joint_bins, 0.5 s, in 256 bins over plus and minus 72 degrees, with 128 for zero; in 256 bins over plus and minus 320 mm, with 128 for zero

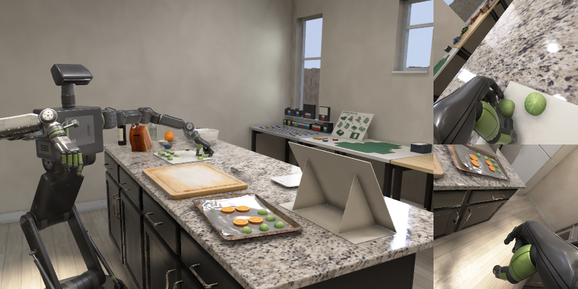R joints 101 75 -87 128 -109 77 -125, 427 -283 171, 0 0 -100, 100 0 0, 30, tips 15 15 125, 15 78 125, 7 44 74, -9 41 66, -21 39 60. L joints 94 100 -115 56 119 -37 -27, 281 791 7, 1 0 -100, -87 -50 -1, 25, tips 16 -19 107, 16 -75 108, 6 -43 74, -10 -40 66, -21 -39 59. Torso joints 454. Base. Camera 1672 -1146 534, -55 82 -18, 83 56 0

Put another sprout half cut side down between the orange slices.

128 128 128 128 128 128 128 80 128 128 128 128 128 128 128 128 128 128 128 128 128 128 128 128 128 128 128 128 128 128 47 128 129 128 128 129 127 128 128 127 128 128 127 128 128 127 128 128 128 128
